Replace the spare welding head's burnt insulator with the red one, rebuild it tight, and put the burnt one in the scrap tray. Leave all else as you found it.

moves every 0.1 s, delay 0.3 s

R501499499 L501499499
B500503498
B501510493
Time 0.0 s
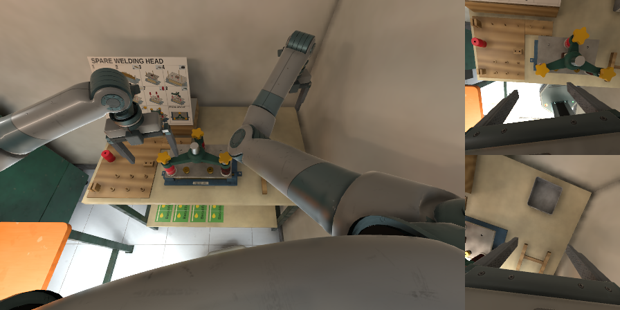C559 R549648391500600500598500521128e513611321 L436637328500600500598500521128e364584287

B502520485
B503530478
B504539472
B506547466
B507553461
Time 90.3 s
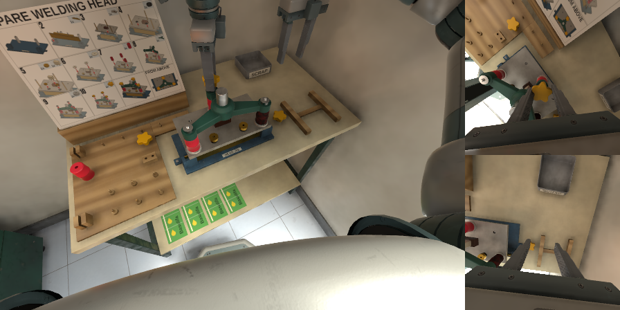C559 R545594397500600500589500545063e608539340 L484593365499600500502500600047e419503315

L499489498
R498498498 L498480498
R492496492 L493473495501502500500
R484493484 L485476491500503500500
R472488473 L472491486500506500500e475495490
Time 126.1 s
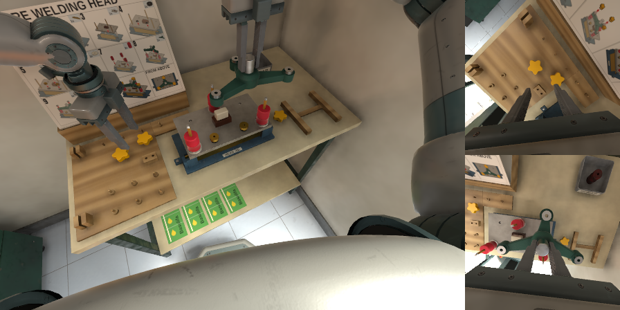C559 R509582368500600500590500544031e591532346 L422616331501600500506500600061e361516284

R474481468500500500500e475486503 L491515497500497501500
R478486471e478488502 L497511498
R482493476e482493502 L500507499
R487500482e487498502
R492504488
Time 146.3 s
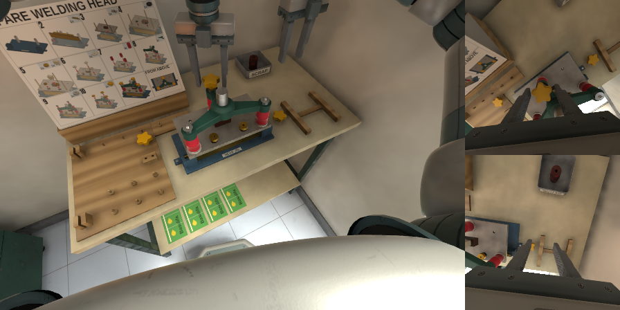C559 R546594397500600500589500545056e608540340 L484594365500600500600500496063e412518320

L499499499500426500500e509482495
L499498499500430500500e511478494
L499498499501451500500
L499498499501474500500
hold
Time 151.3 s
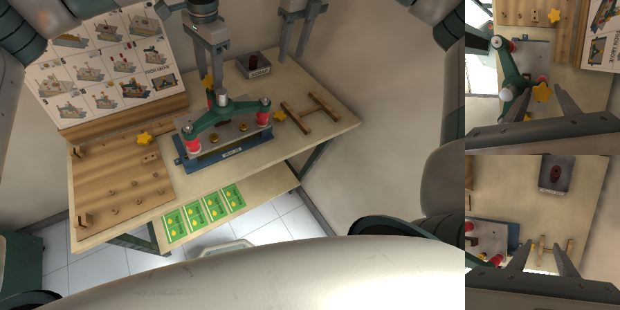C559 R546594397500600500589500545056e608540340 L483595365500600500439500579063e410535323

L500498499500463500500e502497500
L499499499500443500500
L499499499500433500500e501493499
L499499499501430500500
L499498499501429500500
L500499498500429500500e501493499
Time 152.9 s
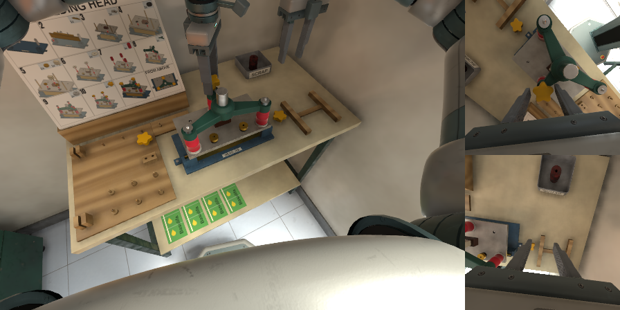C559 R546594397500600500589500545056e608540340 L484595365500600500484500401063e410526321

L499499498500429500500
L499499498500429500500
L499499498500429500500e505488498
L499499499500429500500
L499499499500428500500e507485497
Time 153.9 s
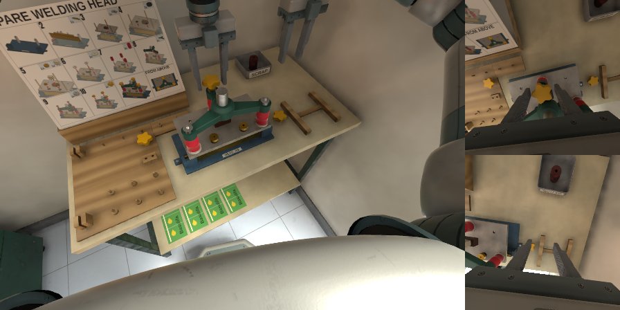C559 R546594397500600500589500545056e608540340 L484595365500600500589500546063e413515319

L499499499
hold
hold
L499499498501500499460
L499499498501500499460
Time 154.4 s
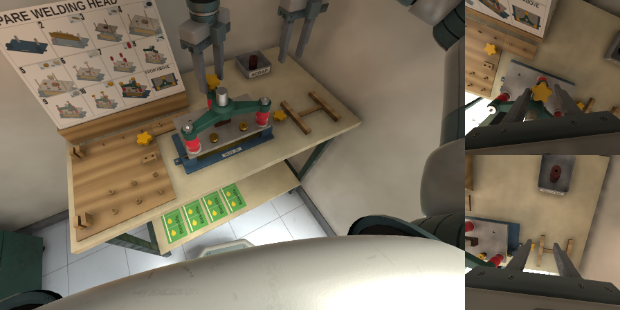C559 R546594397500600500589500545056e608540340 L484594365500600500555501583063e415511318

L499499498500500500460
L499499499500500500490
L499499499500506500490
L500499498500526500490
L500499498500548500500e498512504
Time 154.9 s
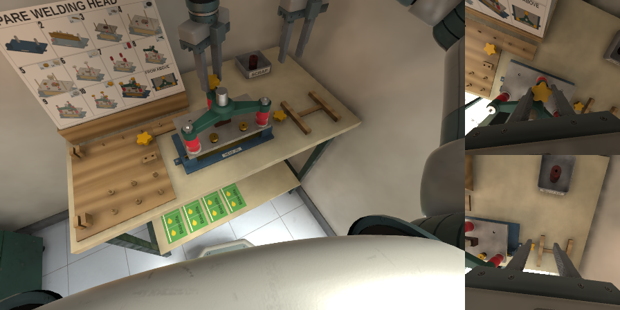C559 R546594397500600500589500545056e608540340 L484594365500600500555500583047e414511318

L500499498500563500500
L500499498500569500500
L500499498500571500500e496519505
L499499498500571500500
L499499498500571500500e497516504
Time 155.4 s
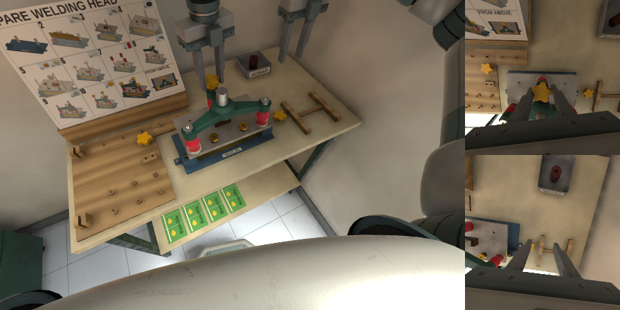C559 R546594397500600500589500545056e608540340 L484594365500600500586500551047e414514319

L499499498500571500500
L499499498500571500500e498514503
L499499498500571500500
L499499498500571500500
L499499498500571500500e499513503
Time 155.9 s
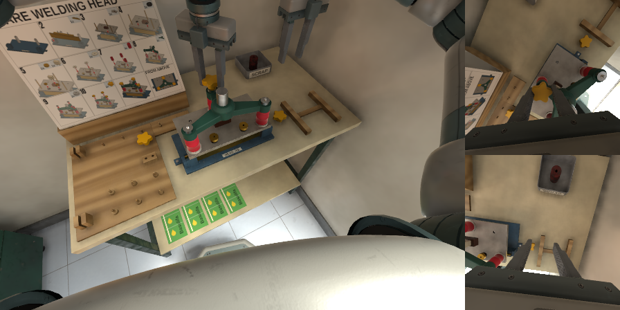C559 R546594397500600500589500545056e608540340 L484595365500600500588500452047e412521320

L498499498500571500500
L499499499500571500500
L499499499500571500500e501512503
L499499499500572500500
L499499499500572500500e501509502
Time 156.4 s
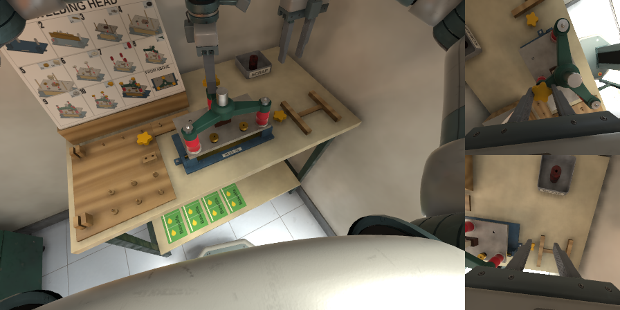C559 R546594397500600500589500545056e608540340 L484595364500600500513500401047e410526321

L499499499500571500500
L499499499500571500500
L499499499500571500500e501510502
L500499499500571500500
L500499499500571500500e503506502
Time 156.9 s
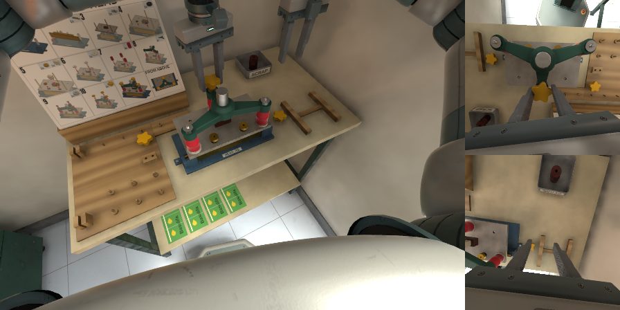C559 R546594397500600500589500545056e608540340 L484595365500600500420500440047e410530322

L500499499500571500500
L500499499500566500500
L500499499500546500500
L500499499500524500500
hold
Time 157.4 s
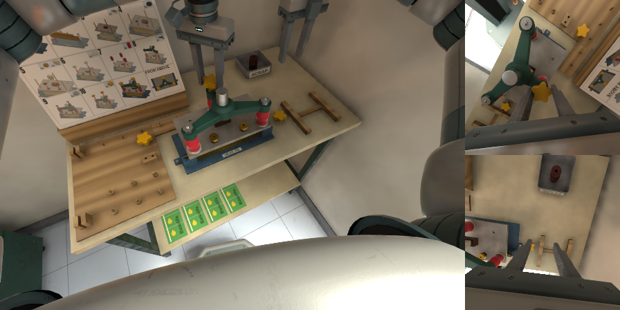C559 R546594397500600500589500545056e608540340 L483595365500600500412500548047e410533322

hold
hold
L499499498500500500516
hold
hold
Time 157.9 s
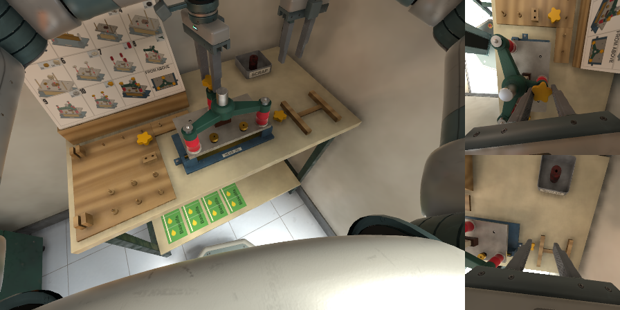C559 R546594397500600500589500545056e608540340 L484595365500600500438500579047e410535323

L499499499500486500500
L499499499500463500500e502496500
L499499499500443500500
L499499499500433500500
L500499498500430500500e503493500
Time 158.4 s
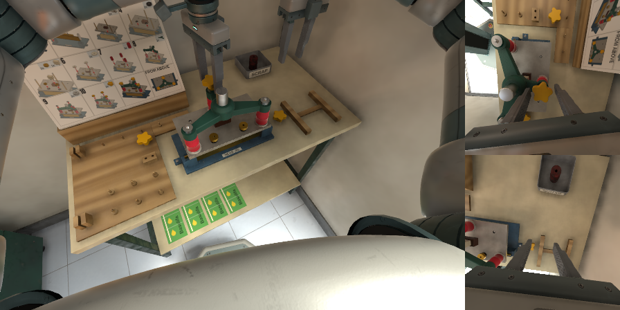C559 R546594397500600500589500545056e608540340 L484595365500600500436500577063e410535323

L500499499500429500500
L500499499500429500500
L499499498500429500500e501494499
L499499498500429500500
L499499498500429500500e502491499
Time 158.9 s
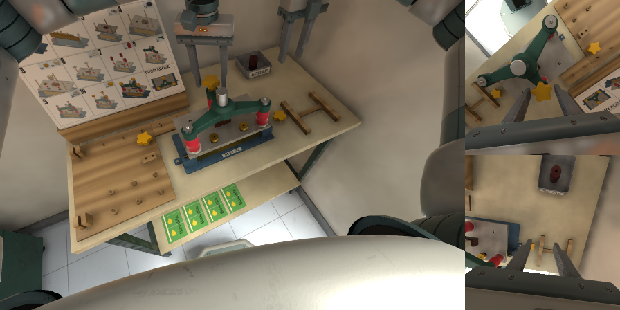C559 R546594397500600500589500545056e608540340 L484595365500600500400500495063e410532322

L500499499500429500500
L500498499500429500500
L500499499500429500500e503492499
L499499499500429500500
L499499499500429500500e504487498
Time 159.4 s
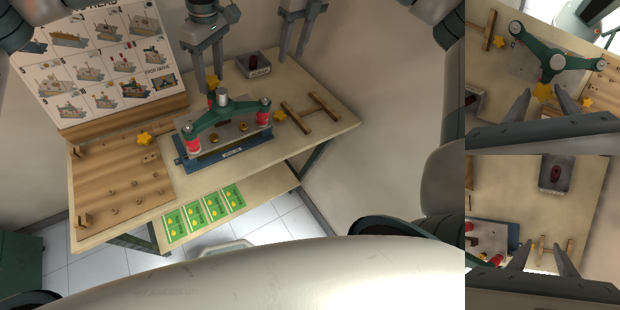C559 R546594397500600500589500545056e608540340 L484595365500600500454500411063e410529322

L499499498500429500500
L500499498500429500500
L500498498500429500500e504489498
L499499498500429500500
L499499499500429500500
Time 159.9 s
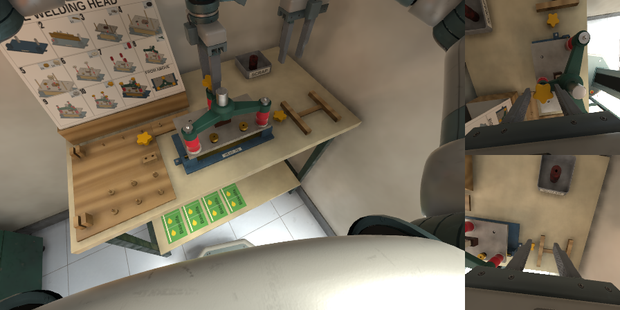C559 R546594397500600500589500545056e608540340 L484595365500600500554500416063e411524321

L499499499500429500500e505489498
L499499499500429500500
L499498499500429500500e507485497
L500499498500429500500
L500499499500443500500
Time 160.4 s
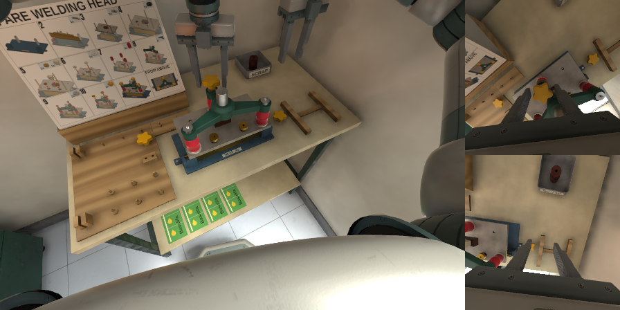C559 R546594397500600500589500545056e608540340 L484595365500600500600500494063e412519320

L499499499500466500500
L499499499
hold
hold
hold
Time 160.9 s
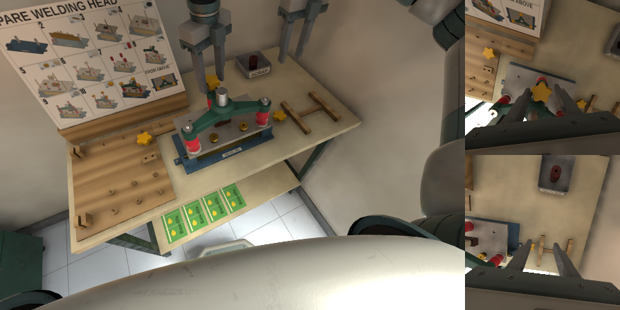C559 R546594397500600500589500545056e608540340 L484595365500600500559501581063e414513318

L500499498501500500460
L500499498500500500460
L499499498500500500460
L499499499500500500490
L499499499500505500490
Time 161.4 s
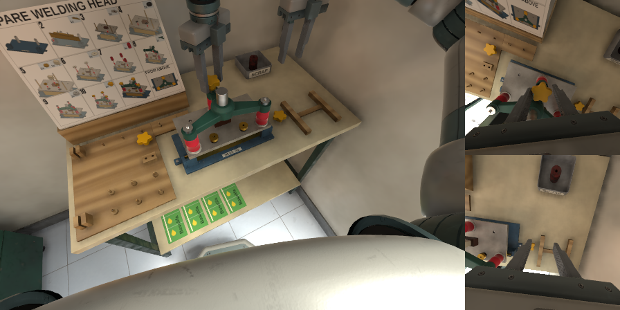C559 R546594397500600500589500545056e608540340 L484595365500600500556500583048e414513318

L500499498500525499490e500505502
L500499498500547499500
L500499498500563499500
L500499498500569499500
L500499498500571499500e497518505
L500499498500571499500
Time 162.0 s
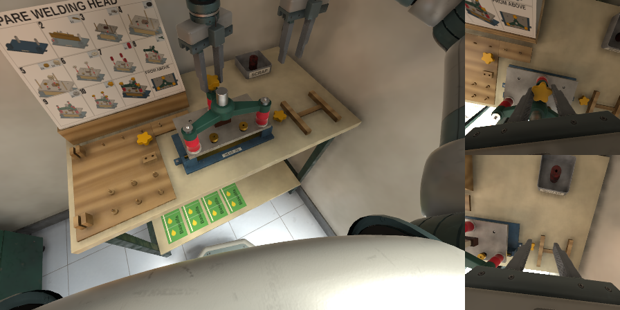C559 R546594397500600500589500545056e608540340 L484595365500600500574500567047e414514319

L500499498500571499500
L500499498500571499500e497516504
L499499498500571500500
L499499498500571500500
L499499498499571500500e499514503
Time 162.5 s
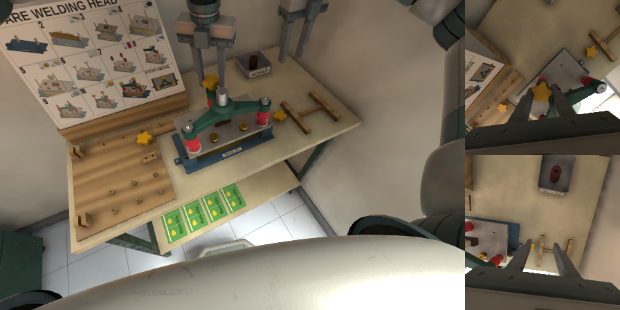C559 R546594397500600500589500545056e608540340 L484595365500600500596500471047e412520320

L499499498499571500500
L499499498499572500500e500510502
L499499498500572500500
L499499498500571500500
L499499498500571500500
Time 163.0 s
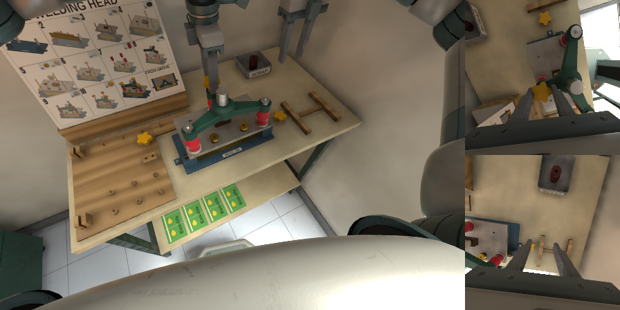C559 R546594397500600500589500545056e608540340 L484595364500600500533500406047e410526321

L499499499500571500500e502511503
L499499499500571500500
L499499499500571500500
L499499499500571500500e502508502
L500499499500572500500
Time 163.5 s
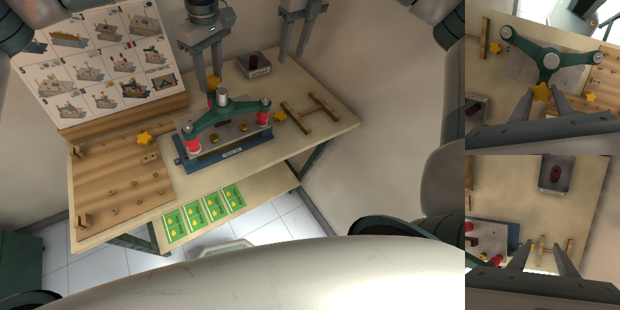C559 R546594397500600500589500545056e608540340 L484595364500600500427500431047e409531322

L500499499500572500500
L500499499500571500500e503508502
L500499499500566500500
L500499499500546500500
hold
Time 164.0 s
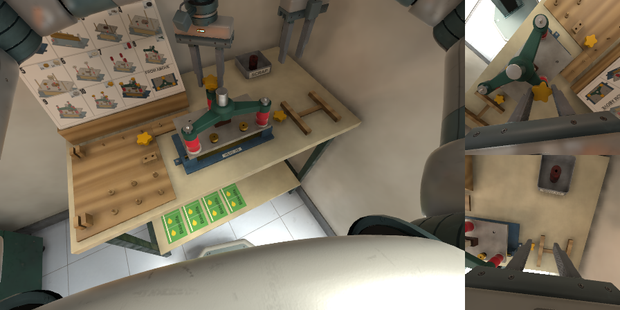C559 R546594397500600500589500545056e608540340 L483595365500600500404500529047e410534322

hold
L499499498
hold
L499499498500500500516
hold
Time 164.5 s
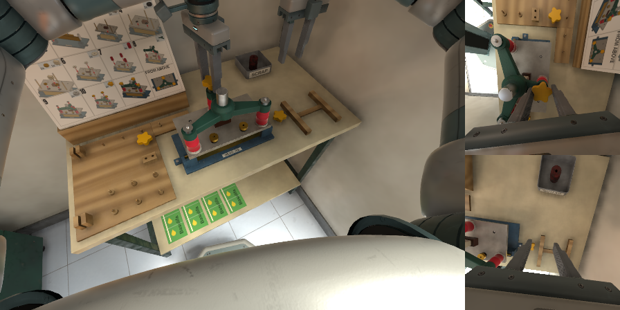C559 R546594397500600500589500545056e608540340 L484595365500600500438500578047e410536323

hold
L499499499500486500500
L499499499500463500500e502496500
L500499499500443500500
L500499498500433500500
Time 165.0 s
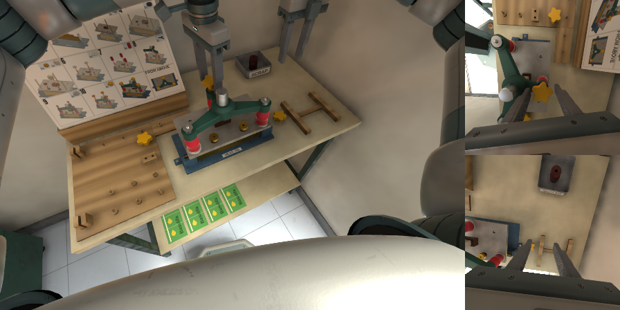C559 R546594397500600500589500545056e608540340 L484595365500600500438500579063e410536323

L500499498500430500500e502495500
L499499499500429500500
L499499499500429500500
L499499499500429500500e501493499
L499499498500429501500
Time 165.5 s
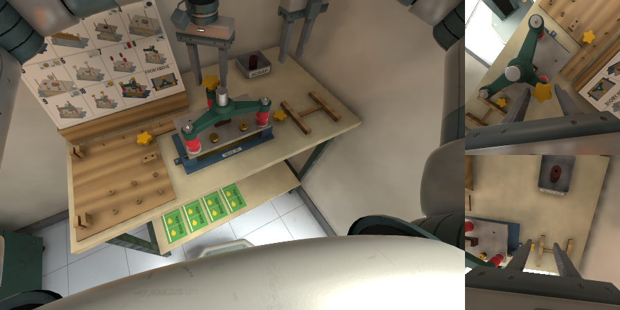C559 R546594397500600500589500545056e608540340 L484595365500600499403500526063e410533323

L500498498500429501500
L500499498500429500500e502492499
L500499499500429500500
L499499499500429500500
L499499499500429500500e504490499
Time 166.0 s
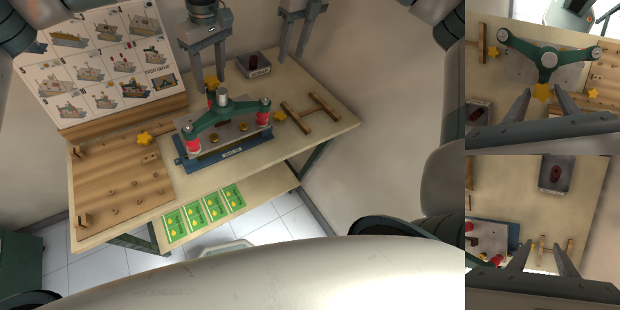C559 R546594397500600500589500545056e608540340 L484595365500600500437500422063e410530322

L499498499500429500500
L499499499500429500500
L500499498500429500500e505490499
L499499498500429500500
L500498499500429500500
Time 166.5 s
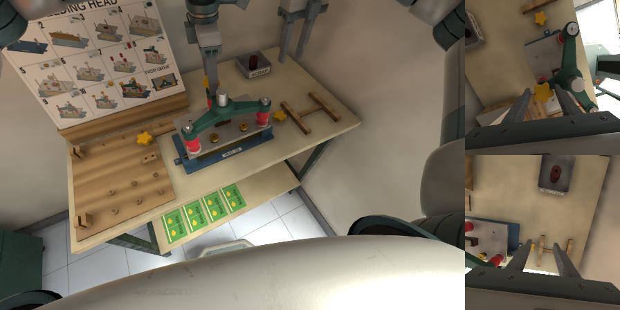C559 R546594397500600500589500545056e608540340 L484595365500600500536500407063e411525321

L499499498500429500500e504489498
L500499499500429500500
L499499499500429500500e506485497
L500499499500429500500
L499498499500429500500
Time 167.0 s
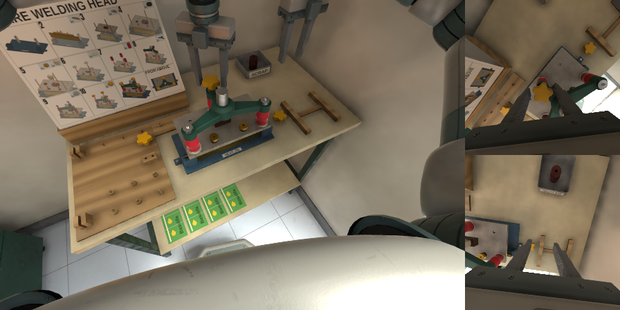C559 R546594397500600500589500545056e608540340 L484595365500600500599500484063e412521320

L500499498500443500500
L499499498500466500500
hold
hold
hold
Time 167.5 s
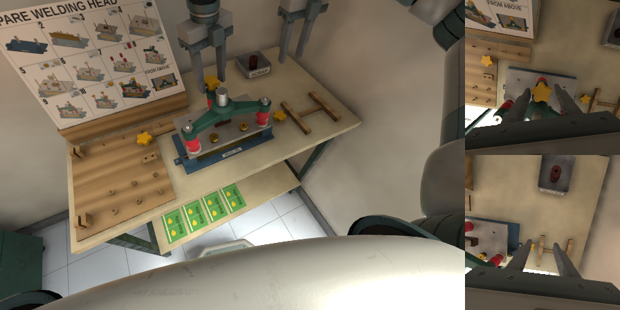C559 R546594397500600500589500545056e608540340 L484595365500600500566500575063e414514319

hold
L500499499501500500460
L500499499500500500460
L499499499500500500460
L499499499500500500490
L499499499500505500490e501500500
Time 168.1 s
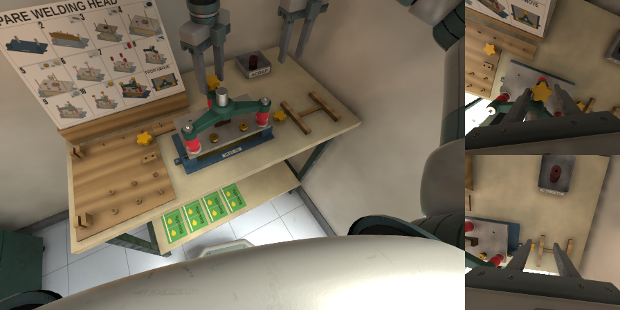C559 R546594397500600500589500545056e608540340 L484595365500600500556500583061e414514319

L499499498500526500490e500506502
L500499498500549500500
L500499498500566500500e496516504
L500499498500572499500
L499499498500573499500
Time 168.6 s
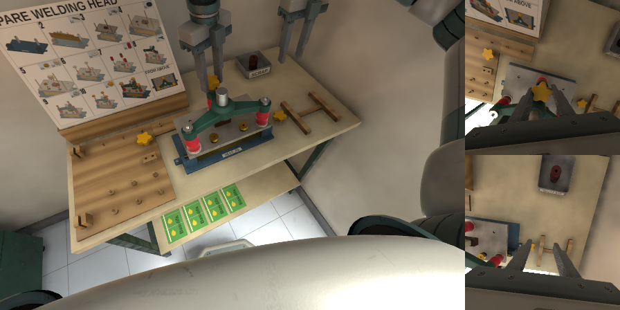C559 R546594397500600500589500545056e608540340 L484595365500600500568500573047e414514319

L499499498500574500500e497517504
L499499498500574500500
L499499498500574500500e498513503
L499499498500574500500
L499499498500574500500
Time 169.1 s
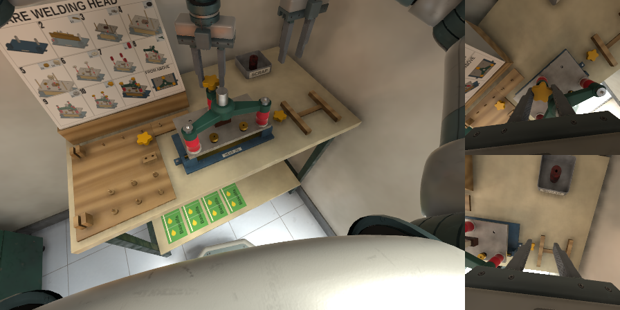C559 R546594397500600500589500545056e608540340 L484595365500600500597500477047e412520320

L499499498500574500500e499514503
L499499499500573500500
L499499499500572500500
L499499499500572500500e501512503
L499499499500571500500
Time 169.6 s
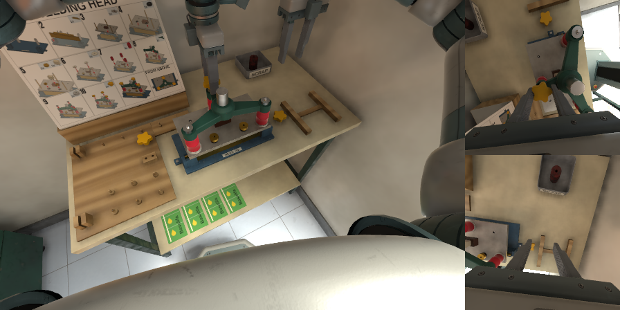C559 R546594397500600500589500545056e608540340 L484595364500600500535500406047e410526321

L499499499500570500500
L500499499500565500500e501509502
L500499499500558500500
L500499499500549500500
L500499499500540500500
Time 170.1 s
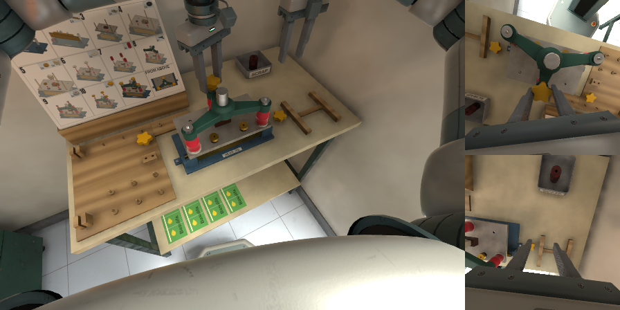C559 R546594397500600500589500545056e608540340 L483595365500600500429500430047e409530322

L500499498500527500500
hold
hold
L500499498500503500500
hold
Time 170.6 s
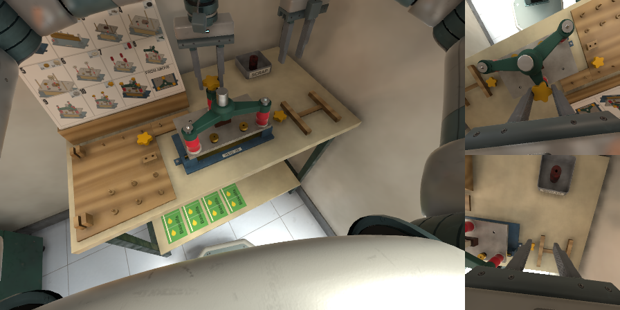C559 R546594397500600500589500545056e608540340 L483595365500600500402500481047e410533322

hold
L500499498500502500516
hold
hold
L499499499500500500500
R499501497500496500500 L498495499
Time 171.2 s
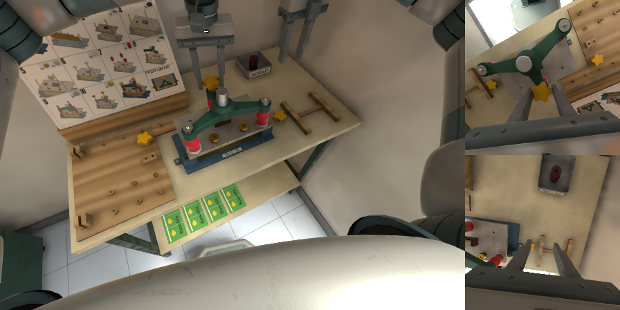C559 R546594397500600500589500545056e608540340 L484595365500600500401500485063e410533322

R498505493500489500500 L499485499
R498512488500477500500 L498473498e503484498
R497519482500463500500 L496461497500499500500e502477496
R497525477500452500503 L488462494500496500500e493478493
R496528474500446500500 L474475490500491500500e479487490
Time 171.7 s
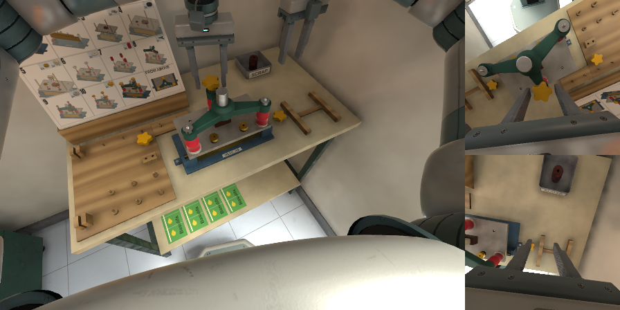C559 R546595397500600500587500549056e608540340 L483594365500600500401500486063e410533322

R496529474500443500500 L460494486500487500500e464498487
R495530474500442500500 L449511482500484500500e452508483
R495530474500442500500 L445522481500482500500e449514481
R496530473500442500500 L445530480500481500500e449519479
R497530474500445500503 L447534481500482500500e451520477
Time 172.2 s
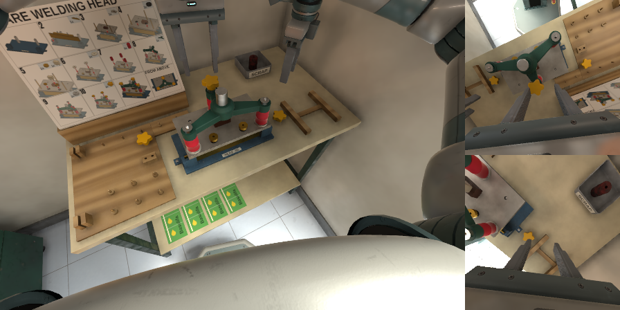C559 R544604389500600500546500589059e612546338 L478582363500600500402500480063e403525319

R497532476500449500500 L448538481499483500500
R497531481500459500500 L449540481499483500500
R497526487500472500500 L449541482499483500500
R498520492500485500500 L450541482500483500500
R499514496500493500500 L450541482500483500500
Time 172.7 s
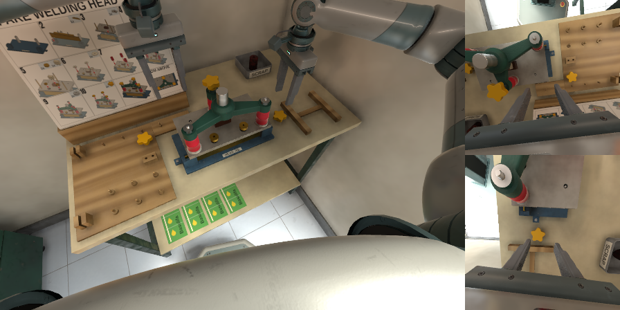C559 R543619378500600500457500591062e617552335 L454595355500600500412500453063e382532309

R500510497 L453541482500484500500
L457541484500486501500e470522472
L467537488500489501500e479519479
L478530492500493501500e487515487
L489522495500496500500e494513494
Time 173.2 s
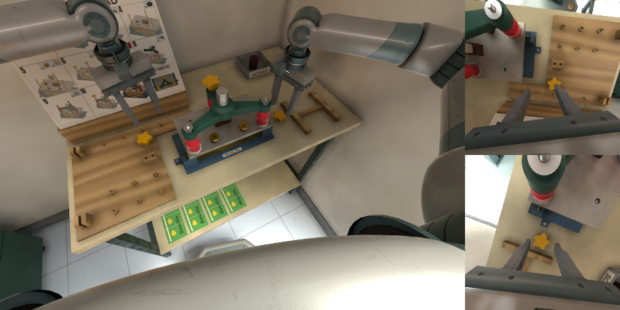C559 R543627374500600500435500576062e618557334 L435611348501600500425500434063e365543296

R500499500 L495515497e499508499
L498510498
L500505499
hold
L500500499
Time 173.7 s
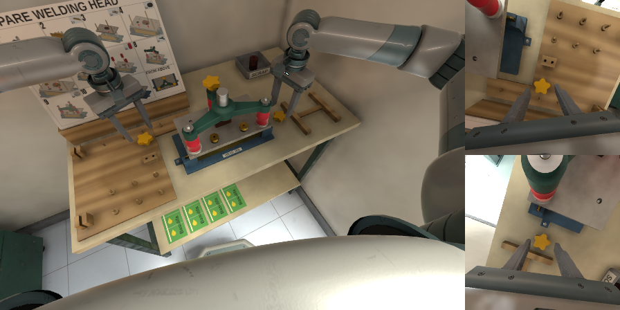C559 R543629374500600500435500576062e618558334 L424626344500600500434500425063e359550290

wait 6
L501499499
R501499499
hold
hold
hold
R500507499 L500506500
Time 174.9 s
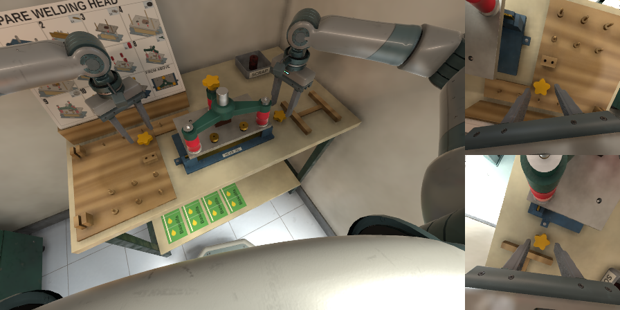C559 R543628375500600500435500576062e618557334 L424627344500600500434500425063e359550290

R501514499 L500514500
R501522499500499500500 L500521500500499500500
R501524499e497509501 L500524499
R500521499 L501521499
R500515499 L500516499
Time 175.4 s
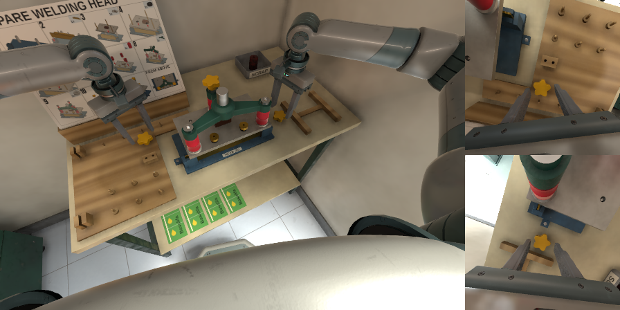C559 R543631375500600500435500576062e618558334 L424630345500600500434500425063e359551291

R500508499 L500508499
hold
R500501499
hold
R500499499500500500460 L500499499500500500460
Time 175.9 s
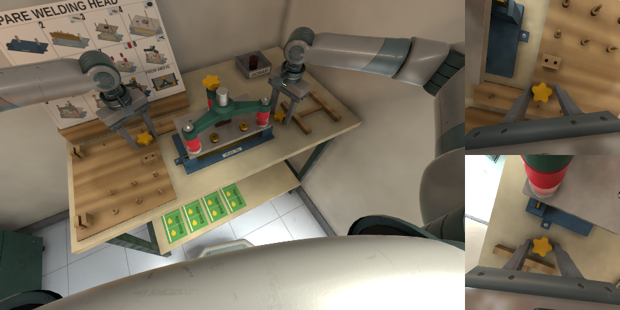C559 R543639375500600500435500576062e618561334 L424637345500600500435500424063e359556291

R500499499500500500460 L500499499500500500460
R500499499500500500460 L500499499500500500460
R500499499500500500490 L500499499500500500490
R500499499500500500490 L500499499500500500490
R500499499500500500490 L500499499500500500490
